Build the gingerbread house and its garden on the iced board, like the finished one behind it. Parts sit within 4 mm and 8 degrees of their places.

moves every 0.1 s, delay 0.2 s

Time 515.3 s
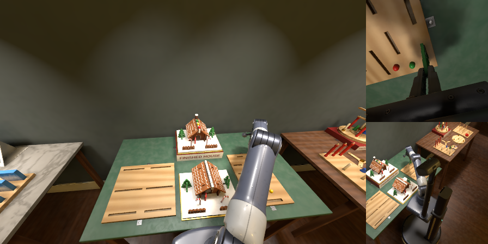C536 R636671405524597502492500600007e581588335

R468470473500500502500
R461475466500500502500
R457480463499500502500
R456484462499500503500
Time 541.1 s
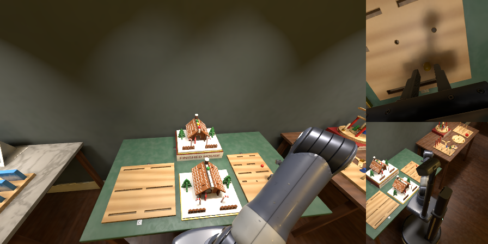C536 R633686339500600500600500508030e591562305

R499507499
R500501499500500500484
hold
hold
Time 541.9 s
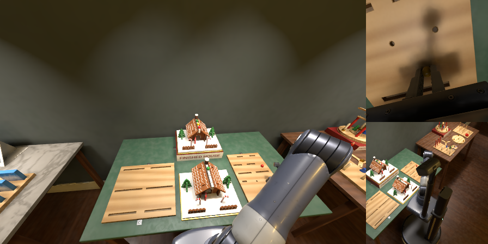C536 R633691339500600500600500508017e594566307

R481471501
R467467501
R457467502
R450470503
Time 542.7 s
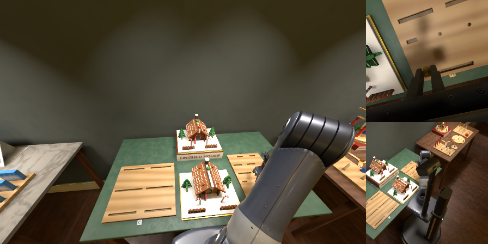C536 R605669340501600500600499508017e572547300

R444478503
R444479503
R444479503
R445479503
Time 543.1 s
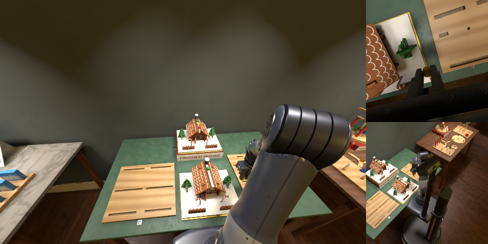C536 R581659341501600500600499508017e556539293

R444481503
R443484503
R446490503
R453498503
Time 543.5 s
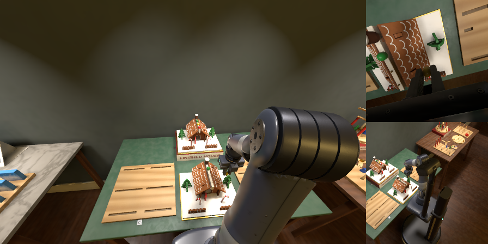C536 R557651342501600500600499508017e544534284

R470508502
R486513502
R496510501
hold
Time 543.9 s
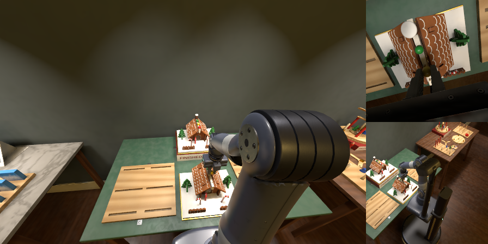C536 R540651343501600500600499508017e539534283

R500500500
hold
hold
hold
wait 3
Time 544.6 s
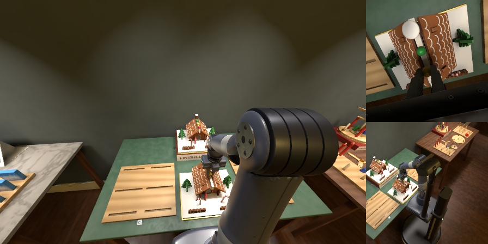C536 R539653343500600500600500508017e538534285

R501500500
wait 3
R501503499
R501506499
R500507499
R500506499
R500505499
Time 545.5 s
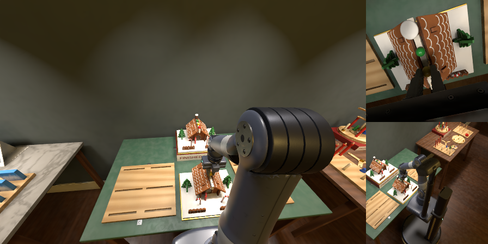C536 R540655343500600500600500508017e539535286

R501504500
hold
hold
hold
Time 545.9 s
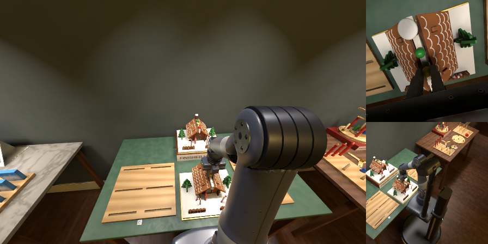C536 R539657343500600500600500508017e539535288

R500500499500500500513
R500498500
R500488500
R502478500
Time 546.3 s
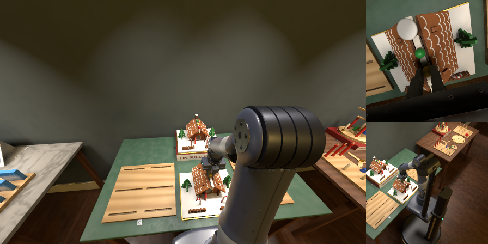C536 R539657343500600500600500508021e539535288

R512472503
R524474508
R540487514
R552502519
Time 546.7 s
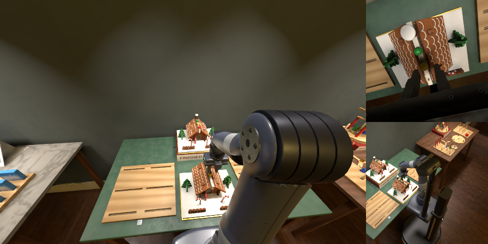C536 R543647344500600500600500508030e539534282

R557511521
R558514521
R559515520
R558516520
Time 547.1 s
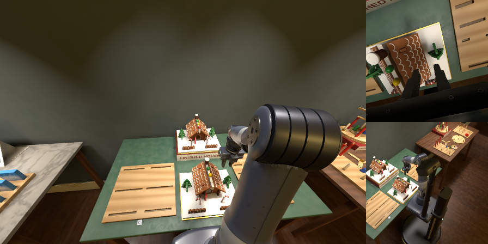C536 R565648353499600500600501508030e545536289

R558517521
R558517521
R558517520
R557517520
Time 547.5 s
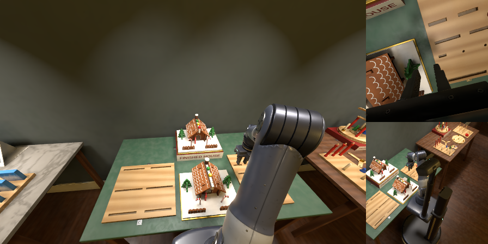C536 R590655362499600500600501508030e558543303

R556517521
R557517521
R557520520
R554522519
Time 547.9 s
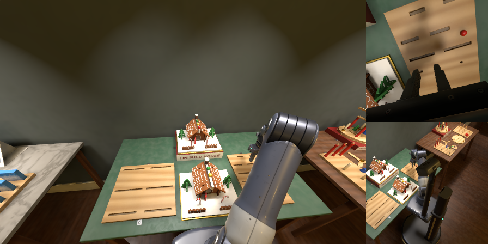C536 R615662371499600500600501508030e573555313

R548526517
R539528514
R525526509
R511521505
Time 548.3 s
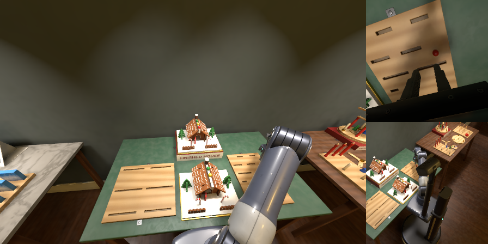C536 R638672379499600500600501508030e588574322

R502512501
hold
R500499500
hold
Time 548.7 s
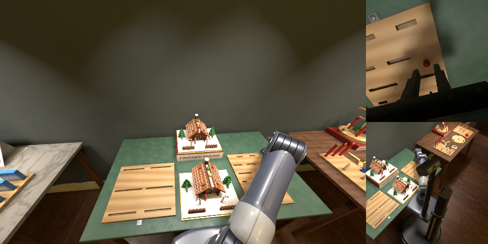C536 R643680381500600500600500508030e593585325

hold
R499499499
R499501499
R499511499
R499521499
R498524499
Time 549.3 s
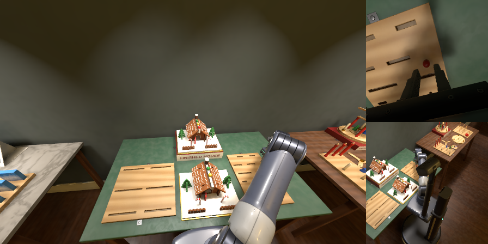C536 R643680382500600500600500508030e593585325

R499521499
R499512499
R499503499500500500484
R499499499
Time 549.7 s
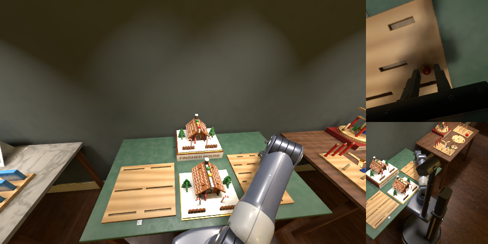C536 R643689382500600500600500508030e594590327

hold
hold
R500497499
R499488499
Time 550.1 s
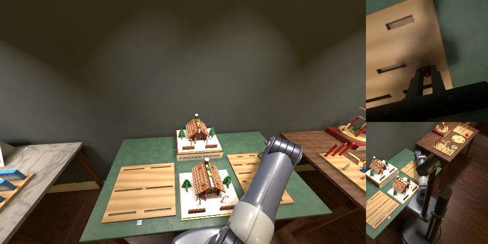C536 R643691382500600500600500508017e594591327

R495477498
R484466492
R472460486
R461462482
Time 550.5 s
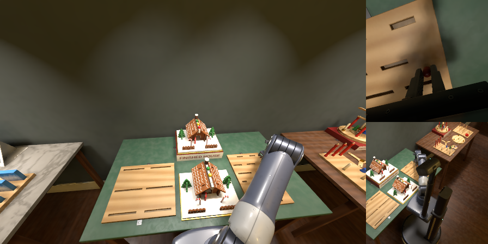C536 R642686381500600500600500508017e593587326

R452468478500500500500
R448475476
R446478475
R445481474
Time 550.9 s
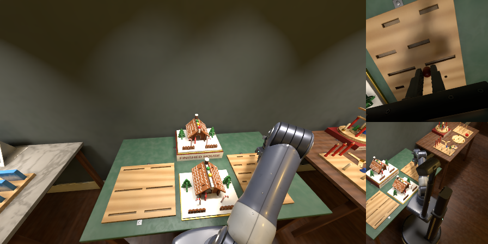C536 R626670374501600501600499508017e582566318

R445482474
R446483474
R446483475
R445483475
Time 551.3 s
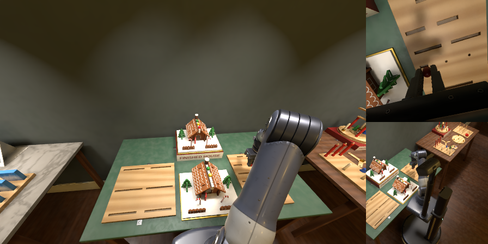C536 R602662362501600501600499508017e567549308

R445483475
R445483474
R446484475
R445486475
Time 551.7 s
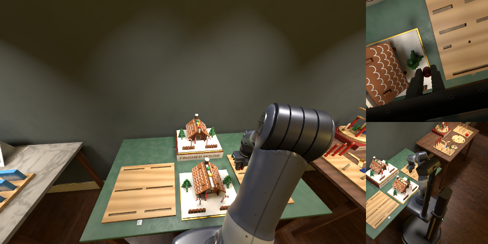C536 R578655351501600501600499508017e553539295

R445488475
R448494476
R455502479
R470510487
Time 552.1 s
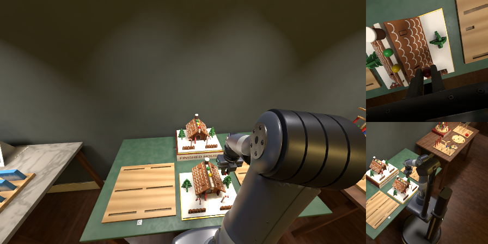C536 R554649340501600501600499508017e541533279

R485515494
R495511499
hold
hold
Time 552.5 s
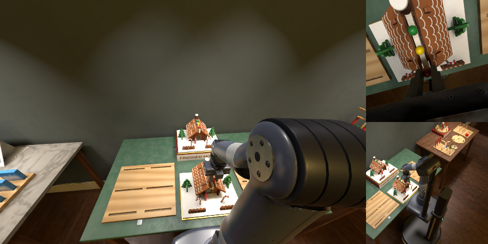C536 R541652333500600500600500508017e539533276

hold
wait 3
R501503500
R500506500
R500507499
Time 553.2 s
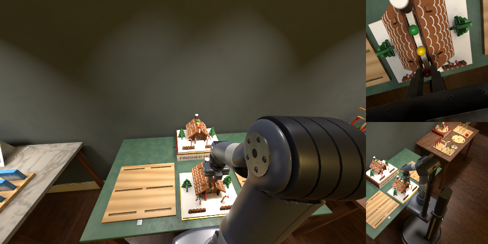C536 R540653333500600500600500508017e538533277

R500506499
R501505500
R501504500
hold
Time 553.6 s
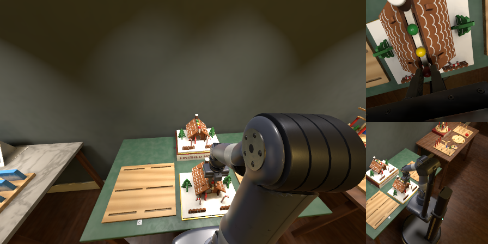C536 R540656333500600500600500508017e539533279

hold
hold
R500500500500500500513
R500498500
R501489500
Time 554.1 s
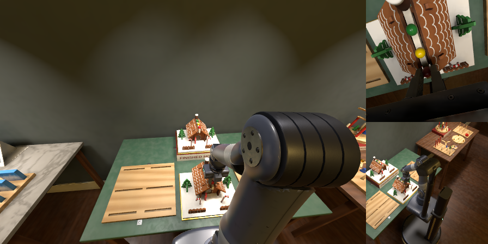C536 R540657333500600500600500508017e539533281

R503478500
R515468500
R530464501
R545468502
